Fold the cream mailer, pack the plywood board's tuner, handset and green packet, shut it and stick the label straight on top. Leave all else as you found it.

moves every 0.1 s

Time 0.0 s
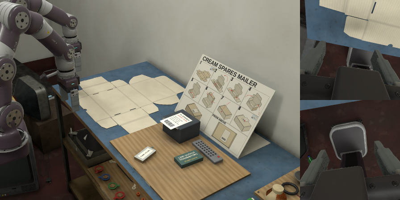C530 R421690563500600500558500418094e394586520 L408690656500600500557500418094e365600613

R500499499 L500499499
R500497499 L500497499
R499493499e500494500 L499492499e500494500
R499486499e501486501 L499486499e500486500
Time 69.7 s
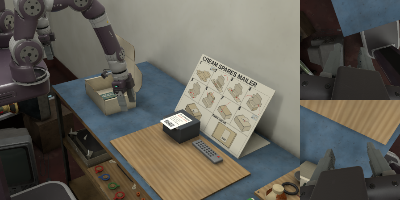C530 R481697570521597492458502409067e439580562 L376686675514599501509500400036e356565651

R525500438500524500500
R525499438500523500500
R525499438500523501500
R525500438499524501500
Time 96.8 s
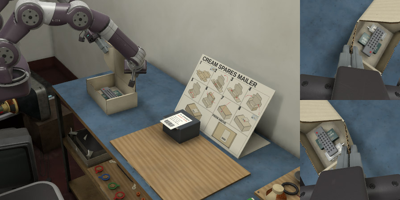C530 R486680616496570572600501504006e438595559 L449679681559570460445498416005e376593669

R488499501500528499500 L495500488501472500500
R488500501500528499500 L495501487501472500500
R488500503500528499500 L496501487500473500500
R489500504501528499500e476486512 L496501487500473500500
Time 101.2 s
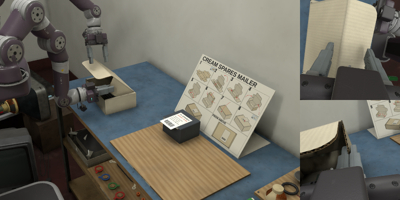C530 R460696614590500543543507410005e404628585 L443675635513590459413490451064e386577642

hold
hold
L501499500
hold
Le506497503
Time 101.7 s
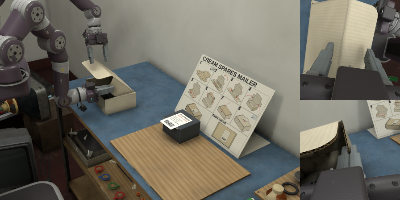C530 R460696614590500543543507410005e404628585 L443674636513590459413491451064e386578643

hold
hold
L499500499
L499505499
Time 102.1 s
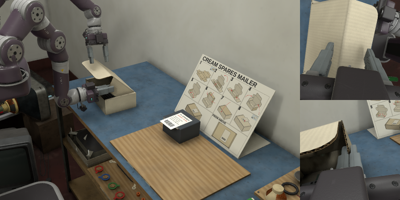C530 R460696614590500543543507410005e404628585 L443675636513590459413491451064e386577643

R500499499500500500521 L499510499
R500499498500497500500 L499513500500501500500
R500499496500491501500 L499512500
R493498487496482503500e530489476 L499508499e503506501
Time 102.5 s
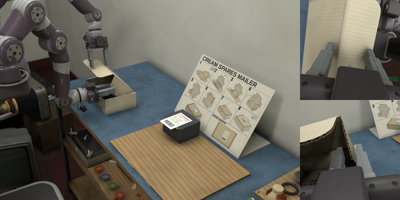C530 R460696613588501548548507413026e407628582 L443679636513590459413490452064e388580643

R486496476492474506500
R491494468489470506500
R503492466486471504500
R520489477482472501500
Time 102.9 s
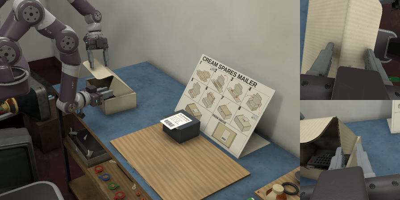C530 R458694601563517576577500436026e424616558 L443680636513590459413491452064e388581644

R534490492479473498474
R542492508477474497500
R544493521477476497500
R544493529477477497500
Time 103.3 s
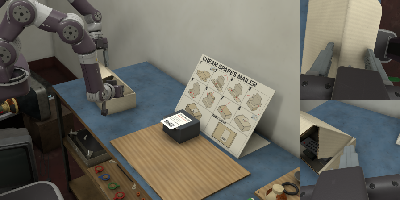C530 R474691603533541585594483472000e433603550 L443680635513590459413491452064e388581643

R541495532478478498500
R536498535478478498500
R529503539477477497500
R515511544478478497500
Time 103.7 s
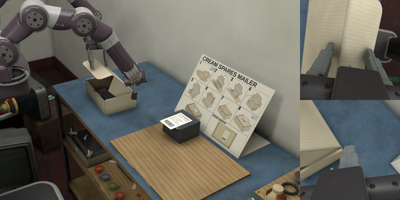C530 R491691618508567574597477511000e442602561 L443680635513590459413491452064e388581643

R500519547480480497500
R485525546483483497500
R476530542485486498500
R471535536489490499500
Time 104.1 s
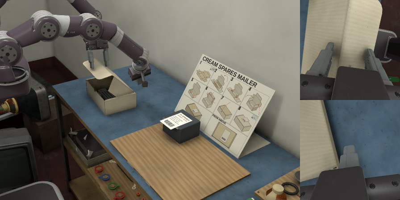C530 R488701637494583555589480541000e442613578 L443680636513590459413490452064e388580643

R471537528493493499500
R479525516497496500500
R490510505
R496501500500500500500
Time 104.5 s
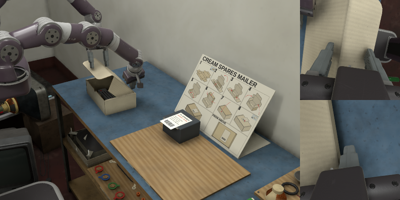C530 R481711645491587549586483548000e439622585 L443680636513590459413490452064e388580643

hold
R497499499
hold
hold
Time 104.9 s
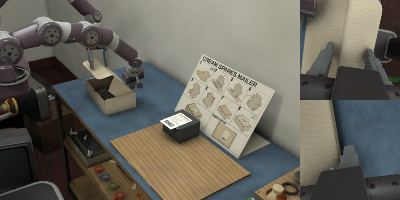C530 R481712645491587548586482547000e439622585 L443680636513590459413491452064e388580643

R494499495 L497509497502500497500
R490499492 L495518494503500494511
R492498493 L496522495504501492500
L498520498505500491514
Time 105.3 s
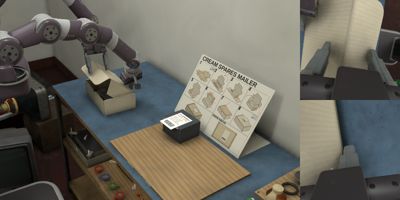C530 R478711643491587549586482547000e438618584 L442686634519591462412499452075e388582642

L501518501506500490500
L503515502506500490500
L504512503505500491500
L505509503504500492500
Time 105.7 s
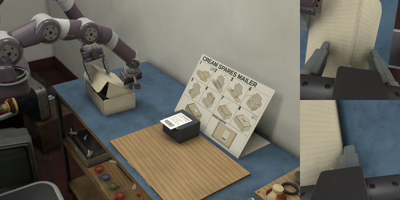C530 R478711643491587548586482548000e439618584 L443693635531590469413514453080e386585641

L505507504504500493500
L506505504504500494494
L506504504504499494500
L506504503503499494500
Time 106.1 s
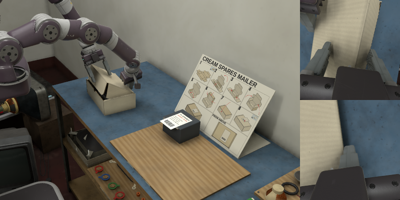C530 R478711643491587548586482548000e439618584 L446696636539588473415524453074e385588640

L504503502502500496500
hold
hold
L500499499501500500493
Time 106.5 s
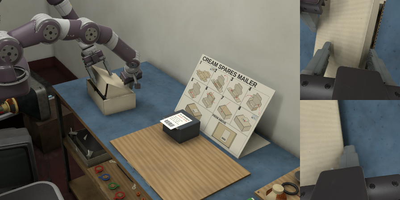C530 R478711643491587548586482548000e439618584 L447697637542587474415527454074e384590640

hold
hold
hold
L500505499500501499500
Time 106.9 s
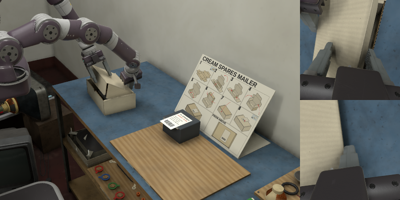C530 R478711643491587548586483548000e439618584 L447697637541588475415527454068e384589640

L499510499500503498500
L498514499500502499503
L498515499499501501500
L499510499499500502497
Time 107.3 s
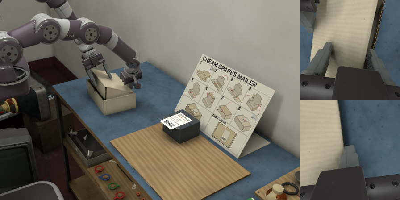C530 R478711643491587548586482547000e439618584 L447701637542587474415529456072e385593640

L498506499
hold
hold
hold
hold
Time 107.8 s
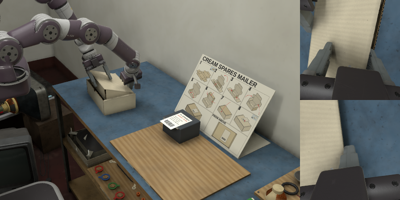C530 R478711643491587548586482548000e439618584 L447702637542587474415528456070e385594641

L493503496496500507512
L487505493493501512518
L485508492493501514500
L488509493493500513504
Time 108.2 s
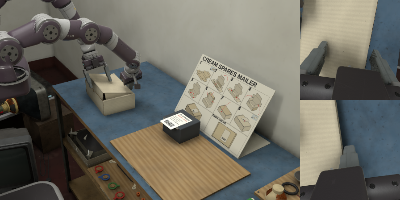C530 R478712643491587548586483548000e439618584 L443704635529590468411513456093e389593642

L492508495494500511500
L494508498495500510500
L496508499497500507500
L497507499
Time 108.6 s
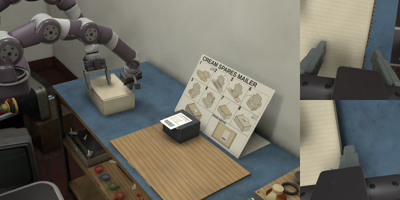C530 R478711643491587548586483547000e438618584 L442707634519591463411501455092e393596644

hold
L497502499
hold
hold
R507476491505498501500 L500488500
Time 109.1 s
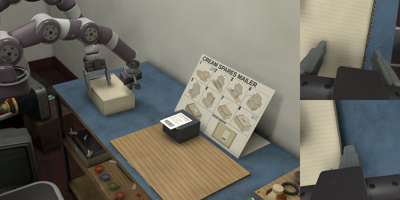C530 R478711643491587548586483548000e438618584 L442707634520591463411501455092e394597644

R515453480509496502500 L503474503499500501460
R519447466512495500500 L510466506500500500460
R518458456513495499500 L515469509500499500460
R517472448515495498500 L520474512500499499467
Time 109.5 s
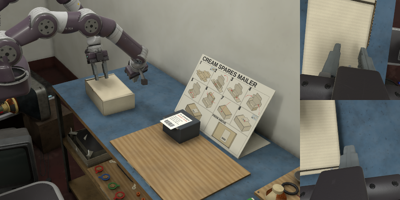C530 R485693630488579561583475550000e443605572 L446695637520591463411501455035e392590645

R516485442515496496500 L523478515
R515493440516498493500 L525480516501500499500
R514496438516499491530 L524480516
R513497438516500489500 L514487510
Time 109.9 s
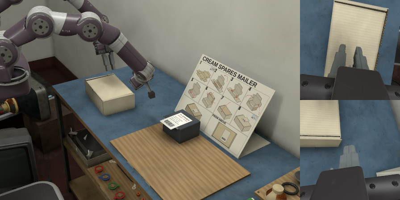C530 R492689606492564576578456545013e447604553 L457686643521591464411502454019e394590647

R513497438516501487500
R513497438516503485500
R513498438515504483500
R513498438514506481500
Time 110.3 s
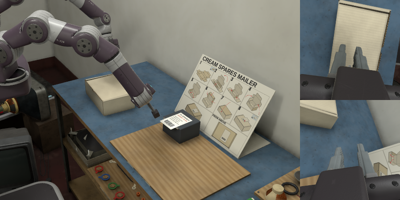C530 R497688579507546588567432531030e447611533 L458685644521591464411503454019e394590647

R514498437513508479500
R514498437512510476500
R516502439510511475500
R521516451508513474500
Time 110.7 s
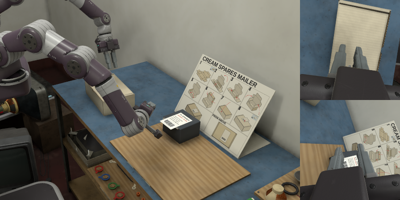C530 R504688552530525592542410510030e444623515 L458685644521591464411503454019e394590647

R526532467506515473500
R526544492503517472500
R522545513502518474500
R512530515501513484500
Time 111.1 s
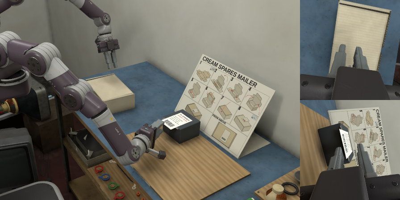C530 R514704546554503584505400500030e438653515 L458685644521591464411503454019e394590647

hold
R500500501
R499499501500501500500
hold
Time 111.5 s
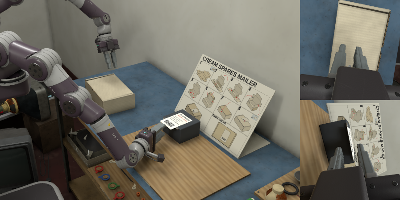C530 R515707548558500581500400500030e437658517 L458685644521591464411503454019e394590647

R499499501
hold
L498499501
L498499501500500499500
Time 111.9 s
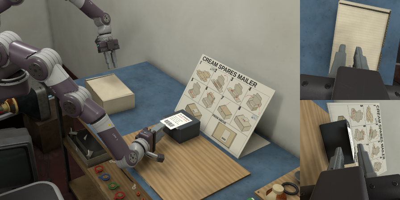C530 R515708548558500581500400500030e437658517 L458685644521591464411503454019e394590647

hold
hold
hold
R506498508
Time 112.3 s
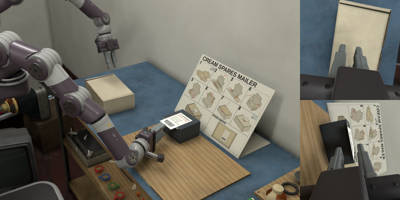C530 R516708548559500581500400500030e437658517 L458685644522591464411503454019e394590647

R513498515
R512499515
R507499510
hold
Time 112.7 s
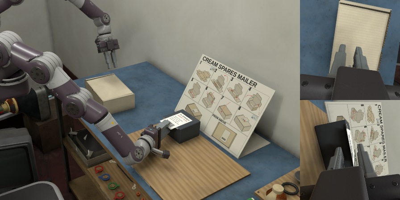C530 R521707553558500581500400500030e438661521 L458686644522591464411503454019e394590647

R500498501
hold
R498499501500500500470
hold
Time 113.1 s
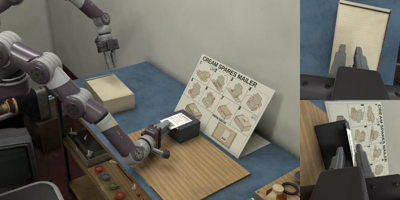C530 R521708553558500581500400500009e438662521 L458685644522591464411503454019e394590647

hold
hold
hold
hold
R499494500
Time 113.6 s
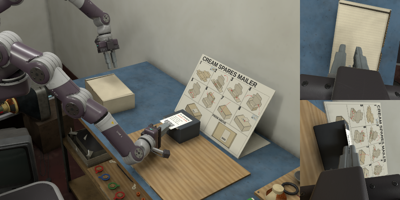C530 R521707553558499581499400500000e438662521 L458685644522591464411503454019e394590647

R499486500
R499478500
R497473501
R488466509
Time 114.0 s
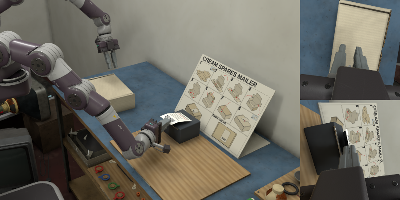C530 R521700553559500581500400500000e441650520 L458686644522591464411503454019e394590647

R477464520500501500500
R465474530500501499500
R457488537500501499500
R454497539
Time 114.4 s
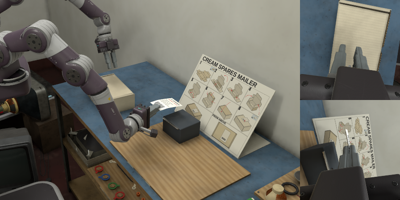C530 R510690562561500580500400500000e440630526 L458686644522591464411503454019e394590647

R454500539501500499500
R454500539501501499500
R453500539
R453500539500501499500
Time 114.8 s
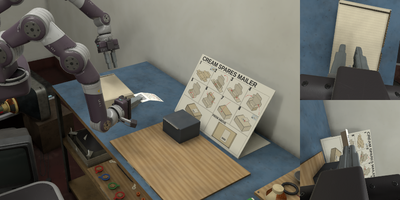C530 R489691581563500578500400500000e435625537 L458685644522591464411503454019e394590647

R454500539501501499500
R454501540501501499500
R455503541501501499500
R457505542500501499500
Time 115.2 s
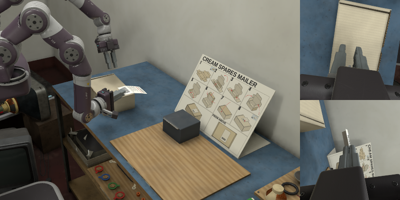C530 R471691598564499576499400499000e429624552 L458685644522591464411503454019e394590647

R458506543500501499500
R459507543500501499500
R460507543501502499500
R460507543501502499500
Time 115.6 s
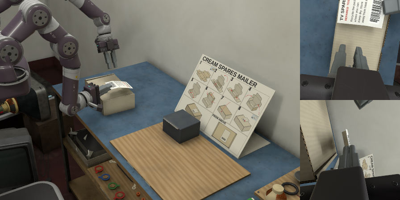C530 R455695617566498575498400499000e417628574 L458686644522591464411503454019e394590647

R462507540
R475504525500501499500
hold
hold
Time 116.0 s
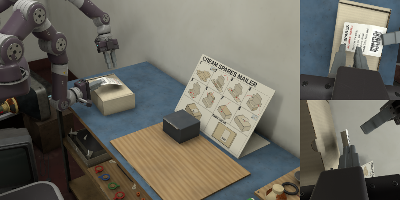C530 R444697628568496574497400498000e405631586 L457685645522590464411503454019e394590647

hold
hold
R499499500
R499499501
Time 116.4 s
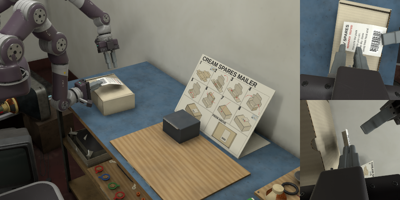C530 R445697628567497574497400498000e405631585 L458686645522591464411503454019e394590647

R500499501
hold
hold
hold
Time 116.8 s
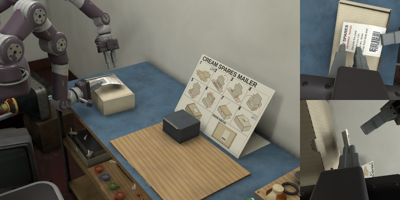C530 R445697628567497574497400498000e405631586 L458686645522591464411503454019e394590647

R499504500 L503510492
R499510501 L508521485
R499513501 L509527483
R499512501 L508528485500499500500
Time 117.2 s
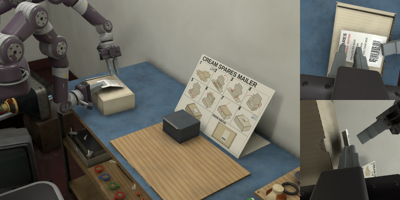C530 R445701629567496574497400498000e405634586 L461694639522591464411503454019e397596645

R498512500 L505530489
R498511501 L503530493
R499507500 L501524497
L500517499
